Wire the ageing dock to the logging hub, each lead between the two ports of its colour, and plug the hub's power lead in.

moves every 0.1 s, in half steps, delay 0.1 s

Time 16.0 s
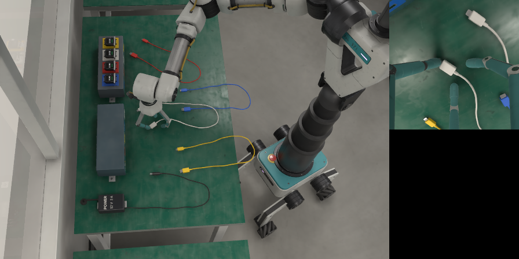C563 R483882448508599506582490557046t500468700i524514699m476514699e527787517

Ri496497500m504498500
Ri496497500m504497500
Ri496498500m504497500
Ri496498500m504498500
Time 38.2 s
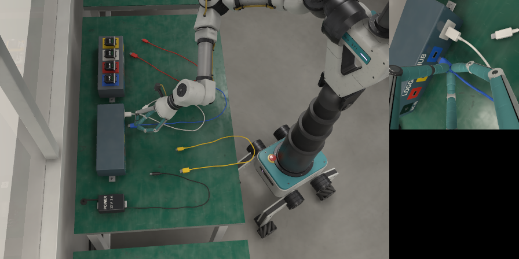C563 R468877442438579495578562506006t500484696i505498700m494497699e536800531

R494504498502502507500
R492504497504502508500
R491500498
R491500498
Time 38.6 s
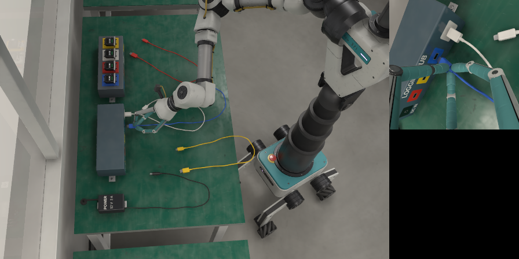C563 R467878442436576497576564506006t500484696i505498700m494497699e537801530

R488498499
R488496499
R491496498
hold
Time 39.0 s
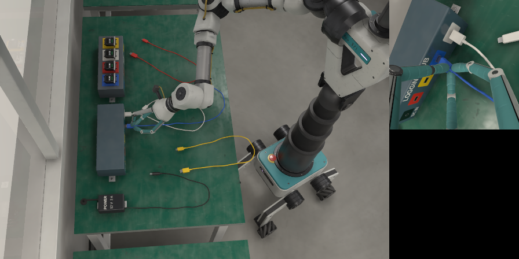C563 R465878442435576497576565506006t500484696i506498700m494498699e536801529

hold
hold
R493496499t500507498i475490488m525491489
R488496499t500509497i472489486m528490487
R484496498t500510497i471488486m529489487
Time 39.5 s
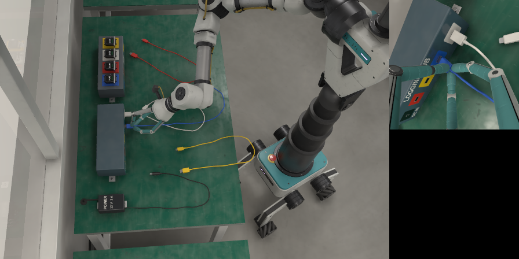C563 R464878442435576497576565506005t500485696i505498700m494498699e536801528

R480494500
R477494500
R474494500
R473494499i471485485
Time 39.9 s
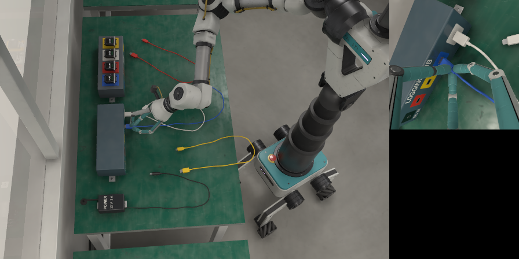C563 R463878442435576497576565506003t500488695i505501700m494500700e536801528

R476494499m529486486
R476494499t500506499
hold
R487498500i470483485m529484486
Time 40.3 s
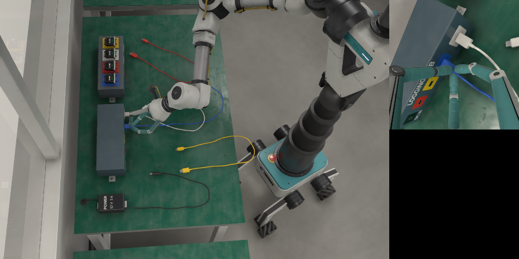C563 R462877441436576497576565507002t500490694i505503701m495503700e536801527

R496500502
R506502502
R513502503
hold
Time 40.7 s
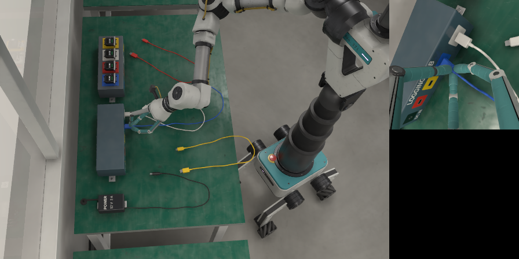C563 R462877441435576497576565506002t500488695i506501701m495501700e536801528

R509500502
hold
hold
hold
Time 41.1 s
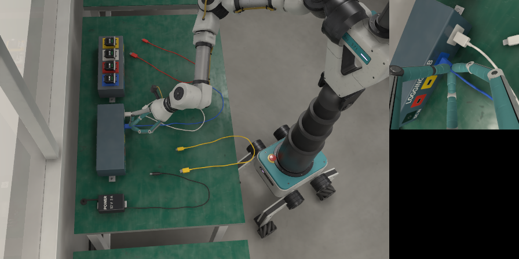C563 R463878442435576497575565506004t500486696i506498701m494498700e536801528

Ri473489487m526490487
R502500501t500505500i487498493m513498493
Rt500500503i503507498m497507498
R502498501t500498503i508510499m492510499
R504486501501500493500t500497503i509510500m492510500
R507470501501500486500
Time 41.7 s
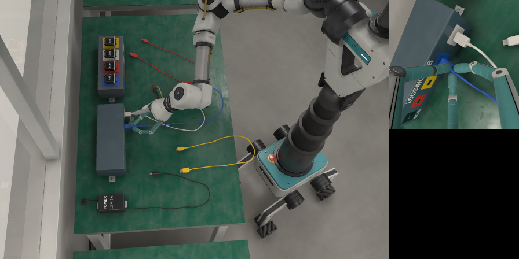C563 R463878442435576497575565506009t500485698i508504699m491504699e536801528

R515448507502498478500t500499501i502501500m498501500
R527430514504496472500t500497500i502501500m498501500
R541424529504494465500t500492500i506503500m493503500
R553428543507492458500t500489500i510505500m490506500
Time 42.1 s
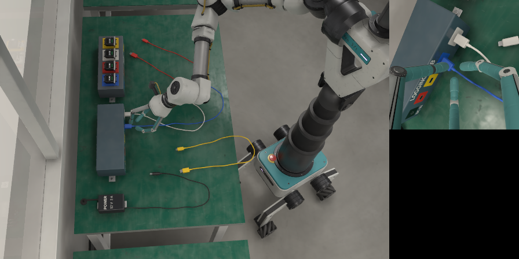C563 R466871443444583498582556508024t500481700i516510700m484509699e534794531

R558442552508490453500
R560452556508488451500
R560462556507488452500
R559470558508488451500
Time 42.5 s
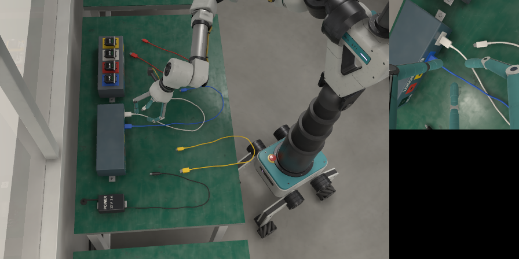C563 R474863451463593499592537514044t500472700i525514700m475515699e534787537

R559478558508490451500e502458527
R559484561508490451500
R561490562508490451500
R565496566505490451500
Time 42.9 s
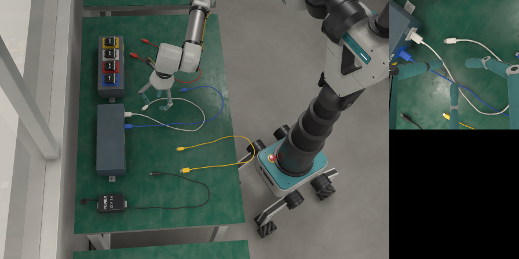C563 R485860461488599501597511520045t500471700i525514700m475515699e534781542

R569504574507490452500
R577512580507490455500
R586524589506492466500
R588538588
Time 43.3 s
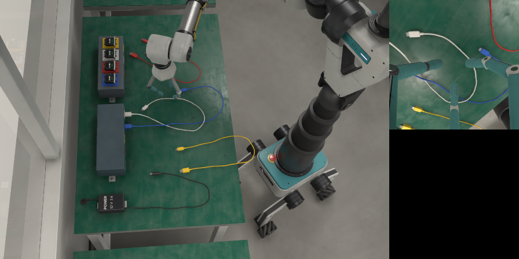C563 R497861472514599505595485526045t500471700i525514700m475515699e536778546

R580550580
R565558563
R543556539
R524548521
